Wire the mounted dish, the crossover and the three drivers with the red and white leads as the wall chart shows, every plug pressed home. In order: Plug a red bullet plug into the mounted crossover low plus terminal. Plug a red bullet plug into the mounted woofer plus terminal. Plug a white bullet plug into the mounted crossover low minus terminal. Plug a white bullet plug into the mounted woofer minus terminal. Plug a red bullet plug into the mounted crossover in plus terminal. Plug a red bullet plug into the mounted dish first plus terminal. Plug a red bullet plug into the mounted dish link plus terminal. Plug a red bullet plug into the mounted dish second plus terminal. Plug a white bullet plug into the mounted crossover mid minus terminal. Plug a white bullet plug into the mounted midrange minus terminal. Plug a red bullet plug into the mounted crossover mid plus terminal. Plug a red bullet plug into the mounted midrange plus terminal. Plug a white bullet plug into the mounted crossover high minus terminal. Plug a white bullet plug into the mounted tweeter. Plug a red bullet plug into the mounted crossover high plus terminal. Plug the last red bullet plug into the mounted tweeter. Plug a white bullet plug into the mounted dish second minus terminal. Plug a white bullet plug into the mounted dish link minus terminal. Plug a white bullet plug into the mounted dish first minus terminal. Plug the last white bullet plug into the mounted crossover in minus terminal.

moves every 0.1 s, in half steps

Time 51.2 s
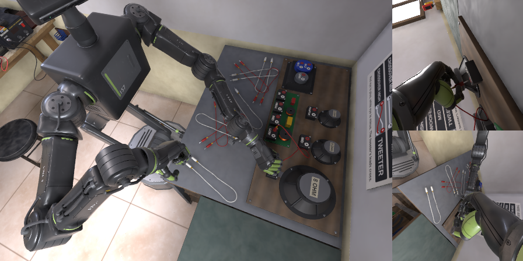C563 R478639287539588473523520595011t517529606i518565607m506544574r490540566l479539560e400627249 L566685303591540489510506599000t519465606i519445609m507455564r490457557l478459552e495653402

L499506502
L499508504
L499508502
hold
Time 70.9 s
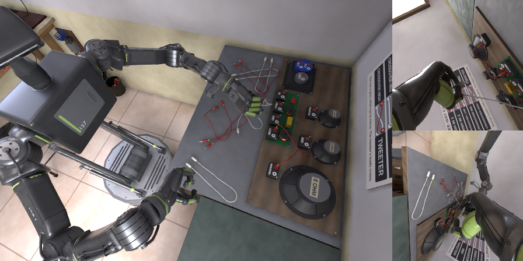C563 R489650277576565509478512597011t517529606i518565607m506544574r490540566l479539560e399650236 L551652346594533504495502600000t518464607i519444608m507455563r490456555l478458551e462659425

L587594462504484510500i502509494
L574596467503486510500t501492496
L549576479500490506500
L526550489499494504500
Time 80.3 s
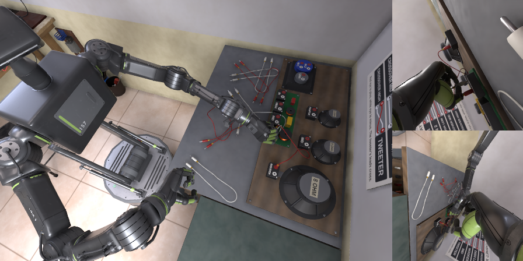C563 R489650277576565509478512597011t517529606i518565607m506544574r490540566l479539560e399650236 L569687338593533516485497599000t518464607i519444608m507455564r490457557l478459552e462668402

hold
hold
hold
L499504502t500494497i501506496m500500501
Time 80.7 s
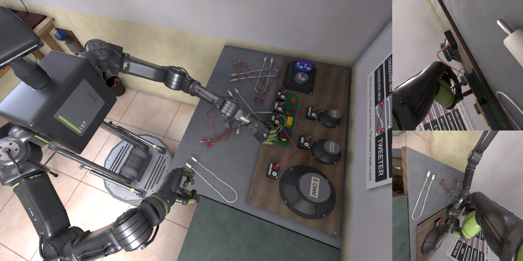C563 R489650277576565509478512597011t517529606i518565607m506544574r490540566l479539560e399650236 L569687338593533516485497599000t518465607i519444608m507455564r490457557l478459552e462668402

L499510502t501491495i502509494
L495512502t501489494i502511493m500500499
L494514504t503487494i503512492r500500499
L496518505t503486492i501514490l501500499
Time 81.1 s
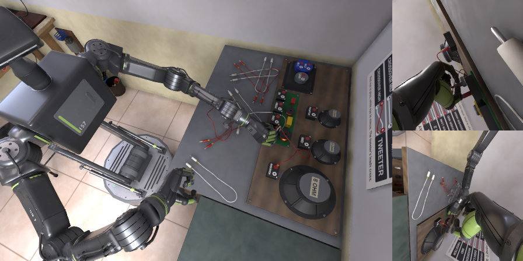C563 R489650277576565509478512597011t517529606i518565607m506544574r490540566l479539560e399650236 L568689338593532515485497599000t516464607i520444608m507455563r490457557l478459552e461669401

L500520506t505484491i501516488
L502518501t505482490i504517488
L502522501
L497522501
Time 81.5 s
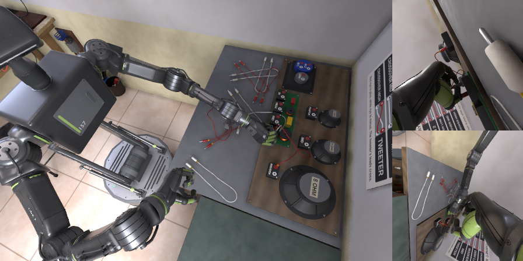C563 R488650277576565509478512597011t517529606i518565607m506544574r490540566l479539560e399650236 L569690338594532515485497599000t515464606i519444608m507455563r490457556l479459551e461669400

L495522502
L494524504
L495524507
L498526506
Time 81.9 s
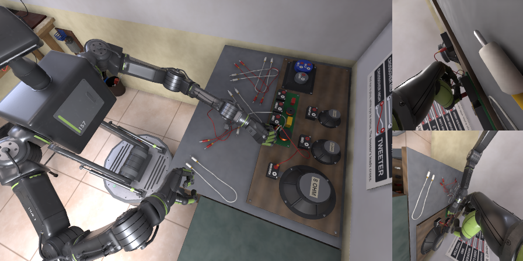C563 R489650277576565509478512597011t517529606i518565607m506544574r490540566l479539560e399650236 L569691338594532515485498599000t515464606i518444608m507455563r490457556l479459551e461670400

L499526504
hold
hold
hold
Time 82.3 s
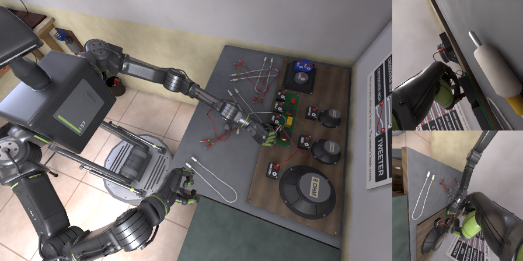C563 R489650277576565509478512597011t517529606i518565607m506544574r490540566l479539560e399650236 L569692338593532515485497599000t515463606i518444608m507455563r490457556l479459551e461670400

L497508503t504491496i502509494
L497492501t499500500i500501500
L497490501t500502500i500498500
L497484501t499505502i499496500
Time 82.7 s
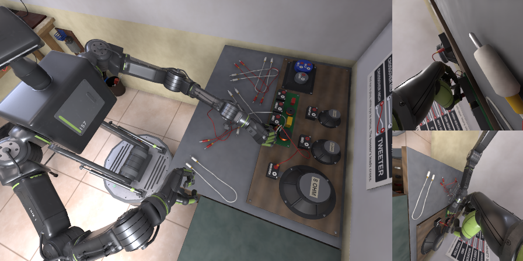C563 R489650277576565509478512597011t517529606i518565607m506544574r490540566l479539560e399650236 L569692338593533516485496599001t515465607i518442608m507455563r490457556l479459551e461670401

L499456502t500504501
L499434502t503495500i501506500m499501511r500503510l500502509
L499452502t503494499i501506500
Li501506499
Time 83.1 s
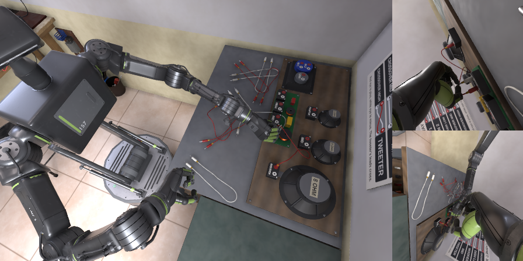C563 R489650277576565509478512597011t517529606i518565607m506544574r490540566l479539560e399650236 L569683338593533516485497599000t517463607i519446609m506457573r490460565l478461559e462666403

Lt501498499i501506498m500500503
L500500500
L497502501t500499500i500505499
L497508501t500496500
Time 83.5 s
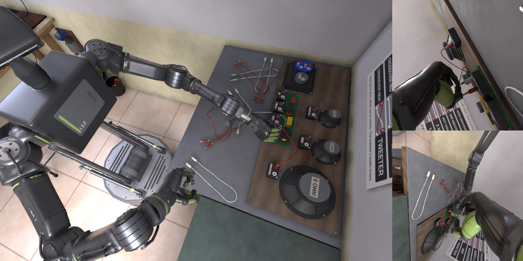C563 R489650277576565509478512597011t517529606i518565607m506544574r490540566l479539560e399650236 L569683338593532516485497599000t517462607i519449608m506457574r490460566l478461560e463666403

L497516501t500495499
L497522501t500494499i500501499
L497526503t501497497i501504497
L497528503t503494496i501507495m500500498r500499498l501500498
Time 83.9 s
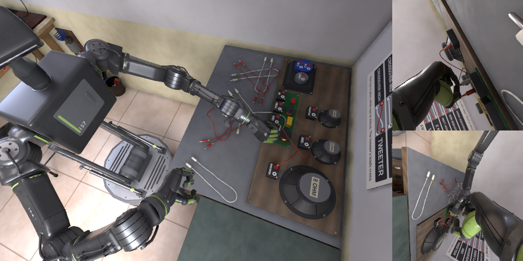C563 R489650277576565509478512597011t517529606i518565607m506544574r490540566l479539560e399650236 L569685338594532515485497599000t514460607i519449608m506457574r490460566l478461560e462667402

L497526501t504496497i501506496m500500497r500500497
L499524502i501505497m500500497r500500497l500500497
L500524504t506495498i501505497m500500497r500500497
L501522509t506494497i501505497m500500497l500500498
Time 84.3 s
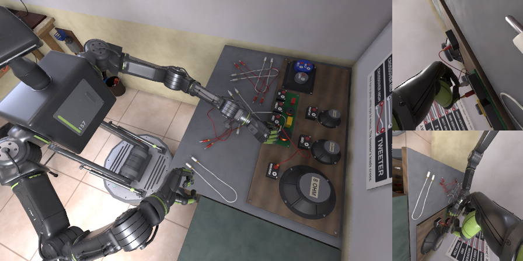C563 R488650277576565509478512597011t517529606i518565607m506544574r490540566l479539560e399650236 L569686337594532515485497599000t511461606i519450607m506457570r490460562l478461556e462667401

L499522513t507493497i501506497m500500497r500499498l500499498
L498522514i501506496m500500497r500499498l501499498
L497522514t507492497i501507496r500499498l500499498
L496522511t507492496i501508495m500499498r500499498l500499498
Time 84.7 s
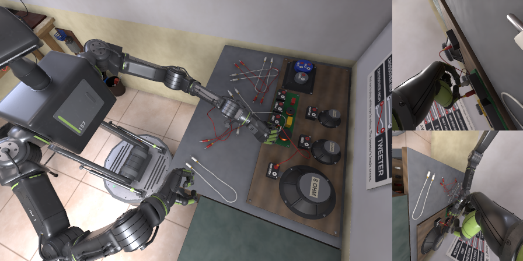C563 R489650277576565509478512597011t517529606i518565607m506544574r490540566l479539560e399650236 L569686337594531515485498599000t512460606i522450608m506457567r490459560l479459554e462667401

L496526509t506491495m500499498r499499498
L499524508t507491495i500509493m500499498r499499498l500499498
Li502509494m500499498r500499498
Lt508491495r500499498
Lm500500498l500500499
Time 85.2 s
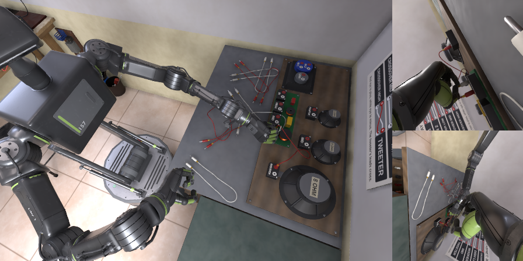C563 R488650277576565509478512597011t517529606i518565607m506544574r490540566l479539560e399650236 L569686337594532515485498599000t511460606i519450608m506455563r490457556l478458551e462667401

hold
L499520508
L498508506t506494497i501504496m500500502r500501502l500501501
L496498500t505502500i500496499m500501504r500503504l500501502
L496496500t507507502i499490500m500501509r500502508l501502507
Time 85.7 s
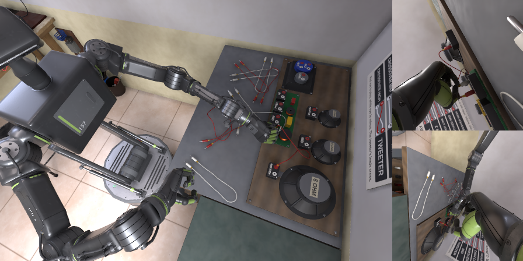C563 R489650277576565509478512597011t517529606i518565607m506544574r490540566l479539560e399650236 L569686337593533516485497599000t511460606i519449607m506456565r490459558l478459552e462667401

L494496500t507508501i499489501m500501506r500501507
L483490500t506507500
L470480499m500500502r500500502l500501502
L468462498t501500500m500500504l500500501
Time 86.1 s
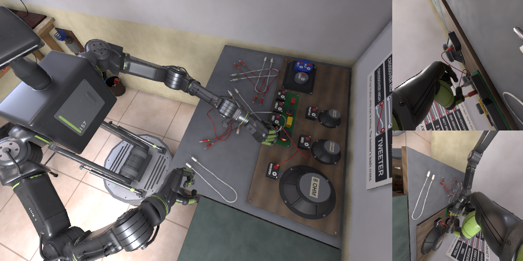C563 R489650277576565509478512597011t517529606i518565607m506544574r490540566l479539560e399650236 L566683337593533516485497599006t519469606i518439608m506457571r490460565l478461558e461669403

L471456497497498503500t499499500r500500501l500500501
L475454503485492520500
L474456507475486540500t499503500i499497500
L462452513467482549500
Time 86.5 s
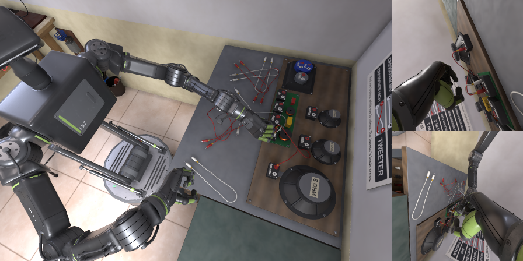C563 R489650277576565509478512597011t517529606i518565607m506544574r490540566l479539560e399650236 L560675337587547517479503598006t518468606i518438608m506457574r490460566l478461559e462667406

L448450518465480549500
L434450525465478549500i500499500
L424452528465476549500
L414456530464472546500
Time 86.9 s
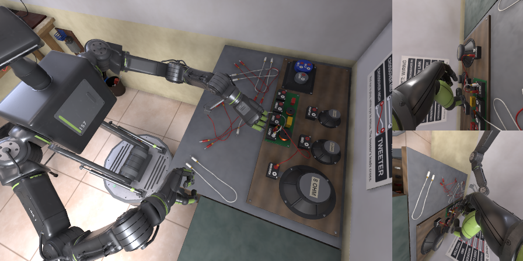C563 R489650277576565509478512597011t517529606i518565607m506544574r490540566l479539560e399650236 L546666341562578511461518590010t518471606i518435608m506457574r490460566l478461559e463665409

L406458535463470543500
L405468537464468541500
L408476541462466541500
L421490541463466539500
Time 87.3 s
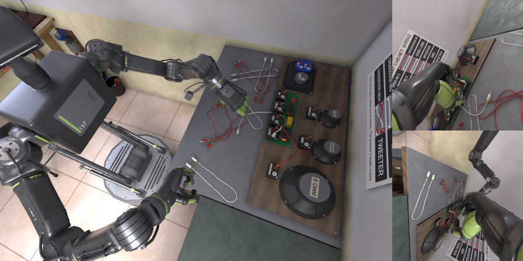C563 R489650277576565509478512597011t517529606i518565607m506544574r490540566l479539560e399650236 L525660349534594498436525572010t518471606i518435608m506457574r490460566l478461559e459670414

L434500540463466539500
L448514537463464539500
L462524536463464539500
L469526535465464540500
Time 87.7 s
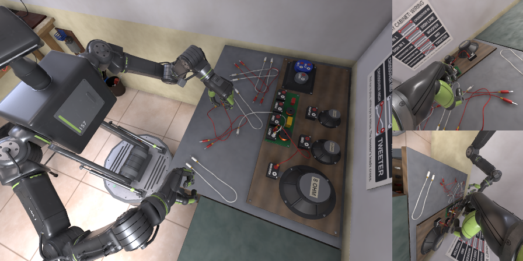C563 R489650277576565509478512597011t517529606i518565607m506544574r490540566l479539560e399650236 L512663356511597476414521546010t518471606i518435608m507457574r490460566l478461559e453678418

L471522534469466539500
L472512526478472532500
L476504516487482523500
L486498507
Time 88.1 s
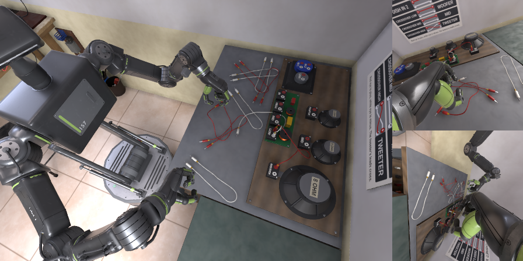C563 R489650277576565509478512597011t517529606i518565607m506544574r490540566l479539560e399650236 L506666361495592460403506525010t518471606i518435608m506457574r490460566l478461559e448683418

L495498502499498504500
L497498501
hold
B501500500
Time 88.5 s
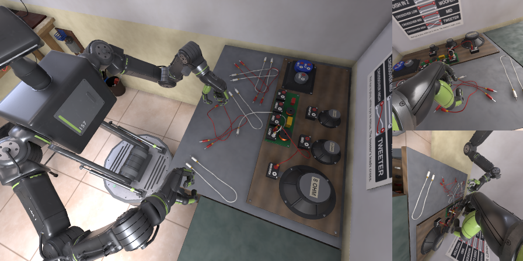C563 R489650277576565509478512597011t517529606i518565607m506544574r490540566l479539560e399650236 L506666361494591459403504524010t518471606i518435608m506457574r490460566l478461559e448683418

B508503500
B521509500
B535514499
B543517499
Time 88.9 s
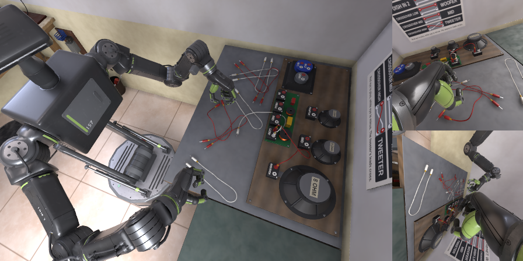C563 R499649277576564509478512597011t517529606i518565607m506544574r490540566l479539560e407650236 L516666361494591459403505524010t518471606i518435608m506457574r490460566l478461559e457683418

B545518499
B540517499
B529512500
B514505500
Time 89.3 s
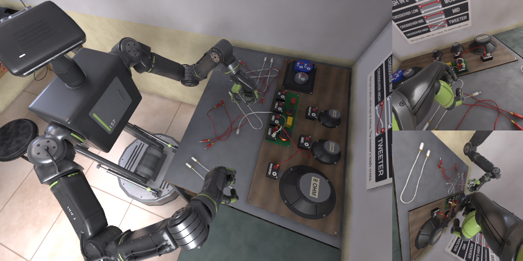C563 R517650278575565509478512597011t517529606i518565607m506544574r490540566l479539560e425650237 L534667362493591459403504524010t518471606i518435608m506457574r490460566l478461559e475683418

hold
hold
hold
hold
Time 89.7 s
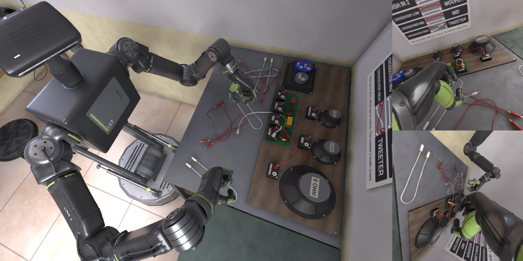C563 R515649277576565509479512597011t517529606i518565607m506544574r490540566l479539560e425650236 L532666361494591459403504524010t518471606i518435608m506457574r490460566l478461559e476683418

hold
hold
hold
hold
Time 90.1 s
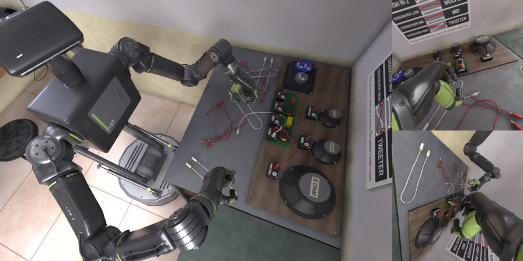C563 R516650277576565509478512597011t517529606i518565607m506544574r490540566l479539560e426650236 L533666361494591459403504524010t518471606i518435608m506457574r490460566l478461559e476683418

hold
L500522500
L500548500
L500576500
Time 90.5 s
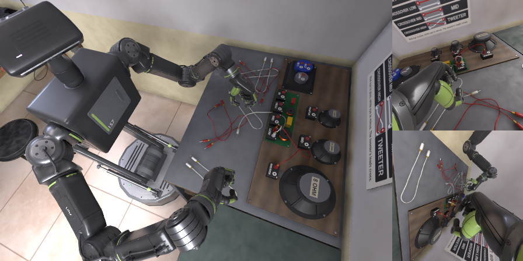C563 R516650277576565509478512597011t517529606i518565607m506544574r490540566l479539560e426650236 L533673361493591459403504525010t518471606i518435608m506457574r490460566l478461559e473685419

L499590502
L499578502
L499550502
L500524500
